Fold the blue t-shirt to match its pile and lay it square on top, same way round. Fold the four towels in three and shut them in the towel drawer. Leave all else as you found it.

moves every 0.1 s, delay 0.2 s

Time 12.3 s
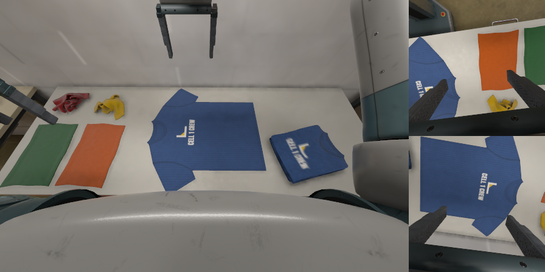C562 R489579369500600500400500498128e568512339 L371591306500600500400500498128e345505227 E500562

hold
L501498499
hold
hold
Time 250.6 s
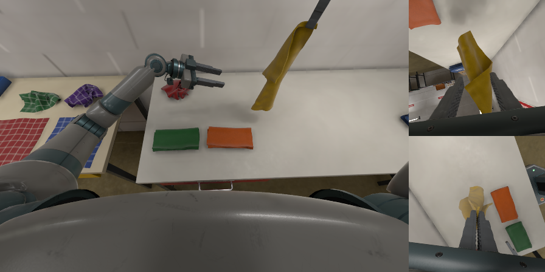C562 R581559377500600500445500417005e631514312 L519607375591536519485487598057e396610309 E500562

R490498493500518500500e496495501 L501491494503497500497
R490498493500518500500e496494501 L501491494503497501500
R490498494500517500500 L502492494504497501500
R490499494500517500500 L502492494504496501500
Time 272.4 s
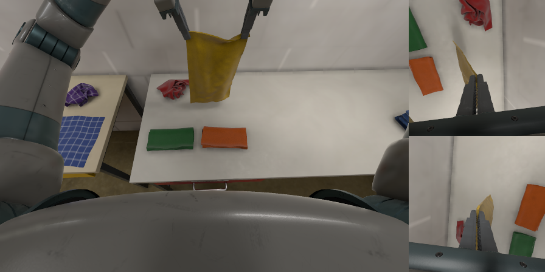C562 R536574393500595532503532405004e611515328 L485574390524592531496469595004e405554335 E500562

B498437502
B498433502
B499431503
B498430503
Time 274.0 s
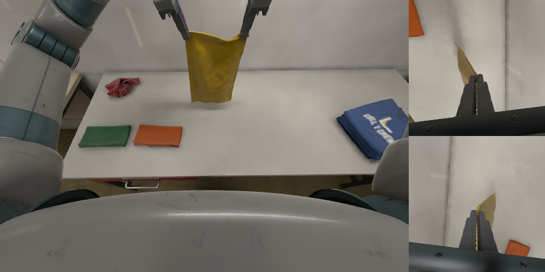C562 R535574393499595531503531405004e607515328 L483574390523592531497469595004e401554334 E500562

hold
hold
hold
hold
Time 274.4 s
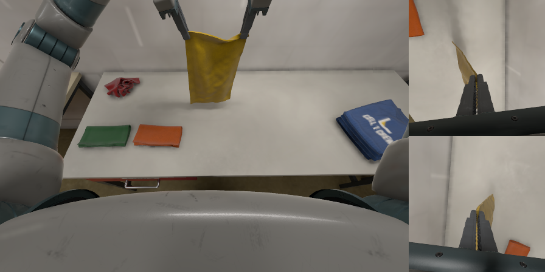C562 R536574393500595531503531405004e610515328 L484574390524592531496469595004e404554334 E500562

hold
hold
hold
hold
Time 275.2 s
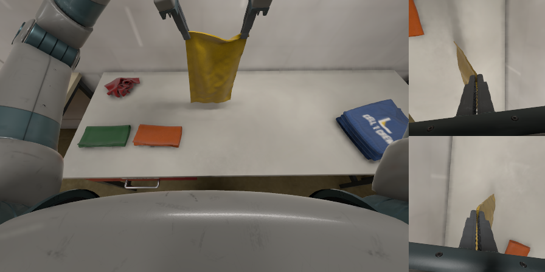C562 R536574393500595531503531405004e609515328 L484574390523592531497469595004e403554334 E500562

L499500499
R500500500 L499500500
R500501501 L499502502
R500503503 L499503504
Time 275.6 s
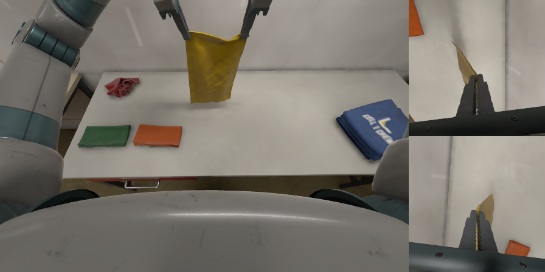C562 R536574393499595531503531405004e609515328 L484574390523592531497469595004e403554334 E500562

R500505505 L500505506
R501507506500500500500 L499506508500501500500
R501509507 L499508509
R502510508500501500500 L499510511
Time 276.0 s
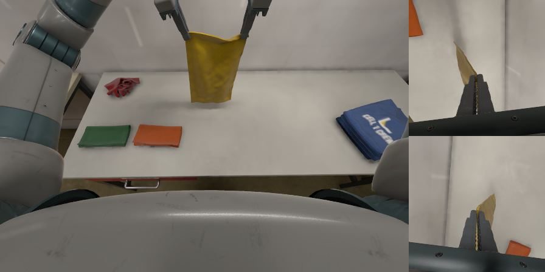C562 R536575394499595531503531405004e609516329 L484575392523592531496469595004e403554335 E500562

R502513509 L499513512500501500500
R502515509 L499516512
R501520507500501500500 L498520510500502500500
R501523504 L498523506
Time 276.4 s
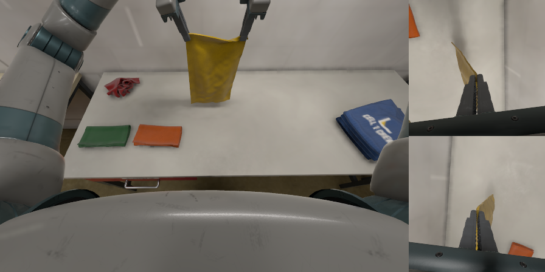C562 R536579397500595531502531405004e608519330 L483579396524592530497470595004e404556335 E500562

R500525494 L498524495
R500524483499500500500 L499524484499501501500
R500521474498500500500e508509498 L499522474
R500520468e509507497 L499520468
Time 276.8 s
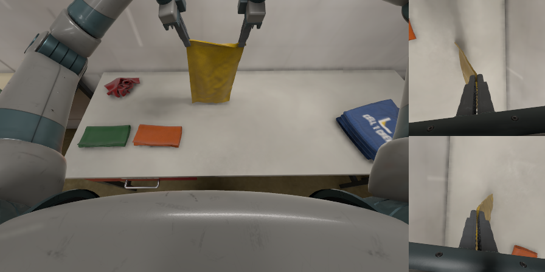C562 R537586399500595531501531405004e608523331 L483586398524592529499470595004e404560334 E500562

R500519466498500500500e510507496 L499519466498500500500
R499519465498500500500e511509496 L499519465
R500521466497500500500e509509497 L499521466497500500500
R500522466 L499522467497500500500
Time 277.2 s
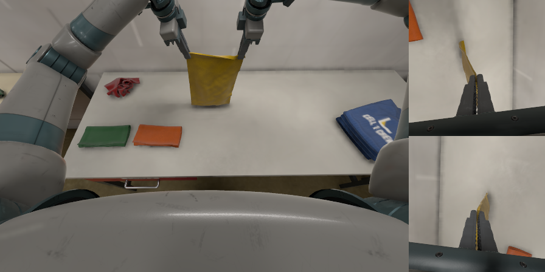C562 R537594390500596529500529404004e612525330 L483594389524593529500471596004e400566331 E500562

R499523467497499500500 L500522467497500500500
R499522467497499500500 L499522467497500500500
R500522467497500500500 L499522467497500500500
R500522467497500500500 L499523467
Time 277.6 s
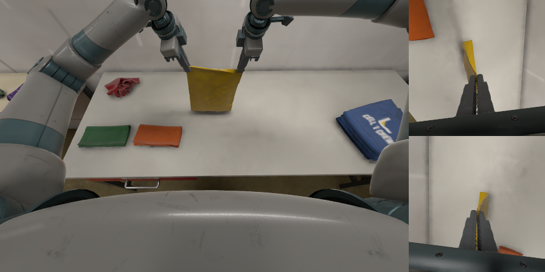C562 R537601379500596527500527404004e615528328 L483601379524594526500473596004e396572329 E500562

R499523467497500500500 L500523467497500500500
R499523467497500500500 L499523467497500500500
R499524467497500500500 L499523468497500500500
R500523468497500500500e502511500 L499524468497501500500
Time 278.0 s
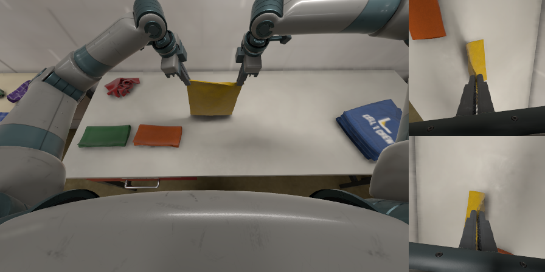C562 R537609368500597524500524403004e618532328 L483609368524594524499476597004e393578325 E500562

R500524468 L500524468
R499524469498499500500 L499524468498500500500
R499525469498499500500 L499524469498500500500
R499525469 L499524469
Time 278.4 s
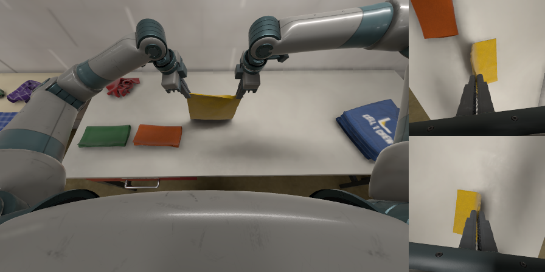C562 R537617358500598522500522402004e619536327 L483618358524595521500479598004e391584322 E500562

R500525469498500500500 L499525469
R500525470498500500500 L500525469499500500500
R500525470 L499525470498500500500
R499525470498500500500 L499525471
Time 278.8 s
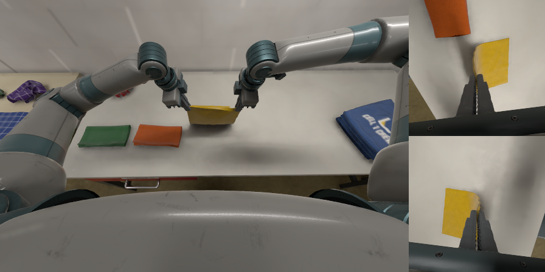C562 R537626348499598520501520402004e620542328 L483626348524595520500480598004e389590318 E500562

R499526470 L499526471
R499526470498500500500e496519502 L500526470499500500500
R500526470 L500526470
R500526471 L499526470499500500500
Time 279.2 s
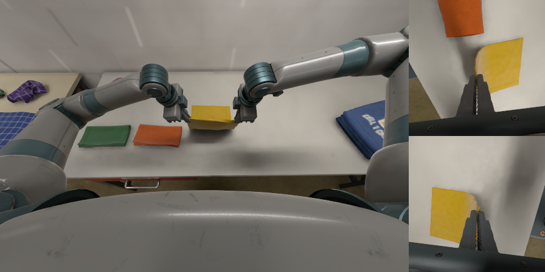C562 R537635338499598518500518402004e619549328 L483635338524595518500481598004e387596313 E500562

R500526471 L499526471
R499525472 L499525472
R499525472 L499524473
R500524474 L499524474
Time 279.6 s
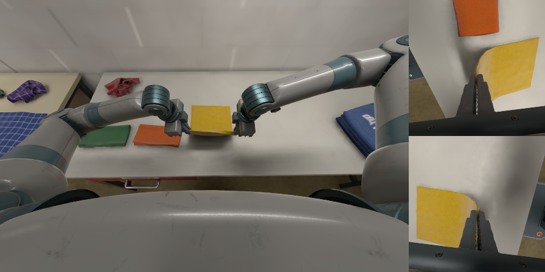C562 R537644329499598517501517402004e618556329 L483644328524596517499482598004e386603308 E500562

R500522476 L500522476
R500521478 L500521478
R500519480 L500519480
R500518481 L499518482
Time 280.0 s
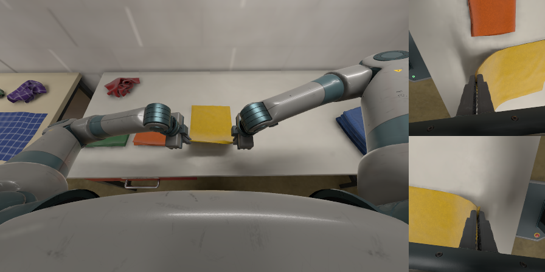C562 R537652320499598517501517402004e617565328 L483652320524596517499482598004e385609302 E500562

R500517482 L499517483
R500515484e494515498 L499515484
R500514486e495512499 L500514486
R500512488 L500512488
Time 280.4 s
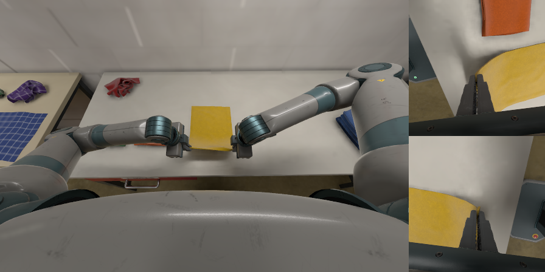C562 R537659314499599517501517401004e616572327 L483659314524596517499483598004e384613298 E500562

R500511490 L500511490
R500509491 L500508491
R500507492 L500507492
R500505493 L500505493
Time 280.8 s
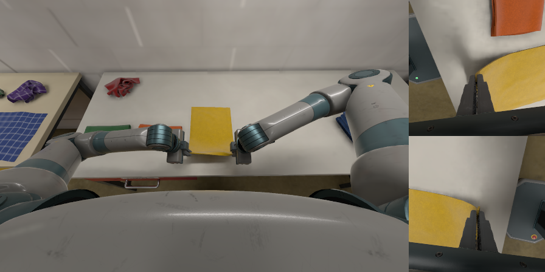C562 R537663310499598517501517402004e614576327 L483664310524596517499482598004e384616294 E500562

R500503496 L500504496
R500502497 L500502497
hold
hold
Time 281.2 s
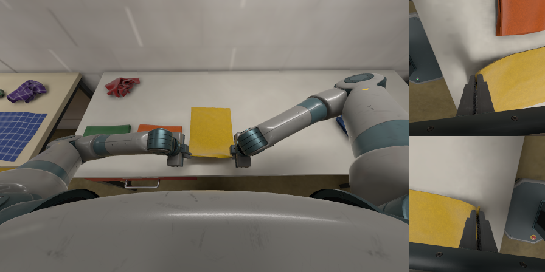C562 R537666308499598517501517402004e614579326 L483666308524596517499482598004e384617292 E500562

hold
L499499499499500500500
R500499500499500499500 L499498501
R500498503497500499500 L499498503497500500500
R500497506495500500500 L500497506496500500500
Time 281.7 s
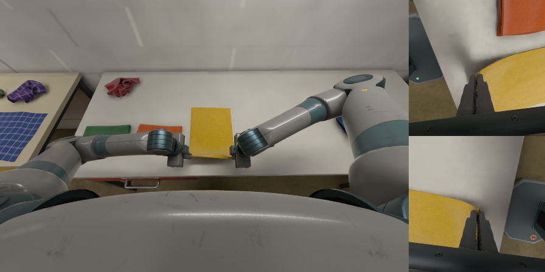C562 R537666308499598517501517402004e614579326 L483666308524596517499483599004e384617292 E500562

R501496509493500500500 L500496509494500500500
R501495511492500500500 L500494511492500500500
R500494514490500500500 L500494514490500500500
R500493516489500500500 L500493516488500500500
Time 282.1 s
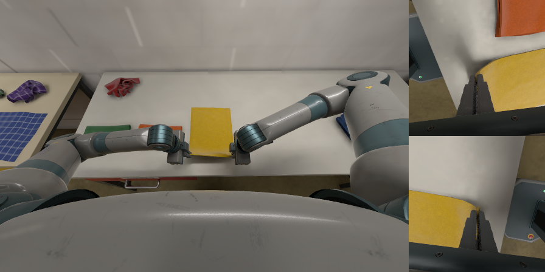C562 R537666310500599513501513401004e615577327 L483666310524596513499487599004e384616294 E500562

R500494518487500500500 L500494519487501500500
R500494520486500500500 L501494520487500500500
R500494521486500500500 L501494521486500500500
R500494523486500500500 L501494522486500500500
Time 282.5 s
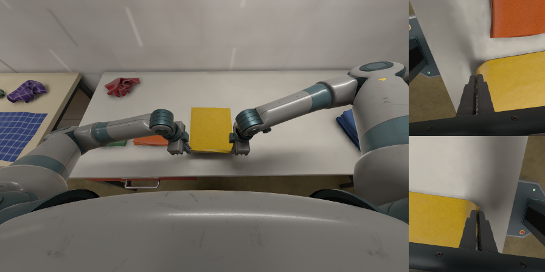C562 R537664315501600500501500400004e616570328 L483664315524597500500500600004e384611299 E500562

R500496522486500500500 L500495523486500500500
R500496523486501500500 L500496523486500500500
R501498524486501500500e489496507 L500498524487500500500
R501500525487500500500 L500500525487500501500
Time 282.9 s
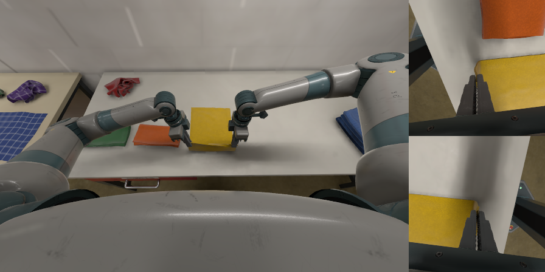C562 R537662323501599484501484401004e615565329 L483662323524596484500517599004e387608305 E500562

R500503527487500500500 L501503527487500501500
R500506527487500500500 L501505528487500500500
R500509527487500500500 L500508528488500500500
R501511527488500501500 L500510528488500500500
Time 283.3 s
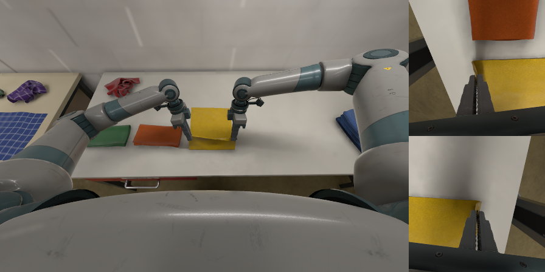C562 R537663332501595468500468405004e611565331 L483663331524592469500532595004e393606311 E500562

R500512527489500501500 L500512526489500500500
R501513525490500500500 L501514525490500501500
R501514522492500500500 L500515523492500501500
R500515519493500500500 L500515520493500501500
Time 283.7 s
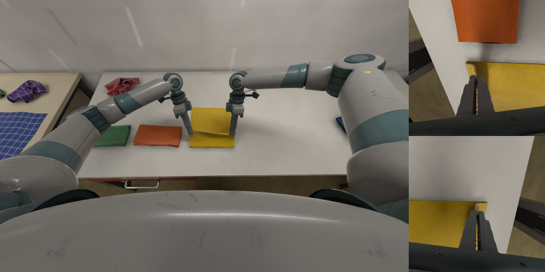C562 R537666341500589454500454411004e604570333 L483666341524586455500546589004e402605316 E500562

R500515516495500500500 L500515516495499500500
R500514512496500500500 L500514512496500500500
R500512509497500499500 L500512508
R501510506e482508503 L500510506499500501500
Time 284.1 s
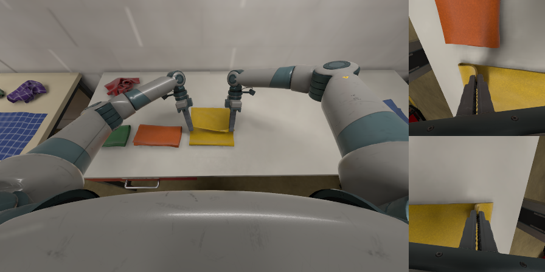C562 R537671348500584446500446416004e595576335 L483672348524581447500555584004e411605320 E500562

R500507503 L500507503
R500504502499500500500 L500505502500500500500
R500502500 L499502501500500500500
hold
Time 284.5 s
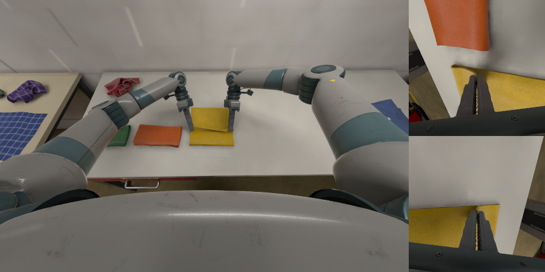C562 R537676351501582443500443418004e590579336 L483676351524580445500557582004e416606321 E500562

hold
R500499499
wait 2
R500499499500500500520 L500499498500500500520
hold
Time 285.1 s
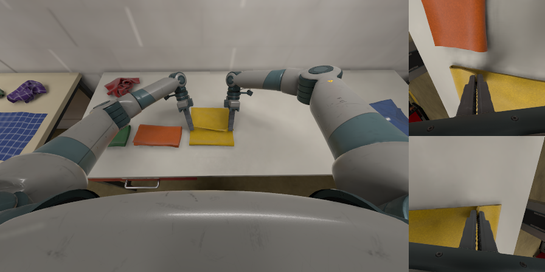C562 R537676351500582443500443418004e589580336 L483676351524580444500557582004e417606321 E500562

hold
L500499499
hold
hold
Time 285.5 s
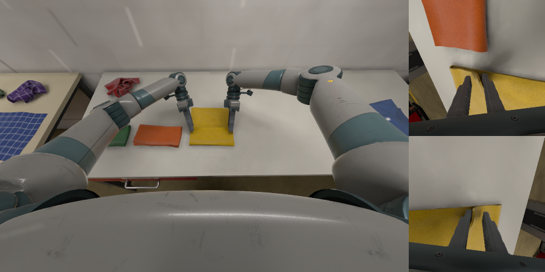C562 R537676352500582443500443418024e589580336 L483676351524580444500557582024e417606321 E500562

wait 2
R500498501 L499498500
R500496504 L498497503
R500494508 L497494507
R500492511 L496492510
R500490512 L495489512
R500487512 L495487511
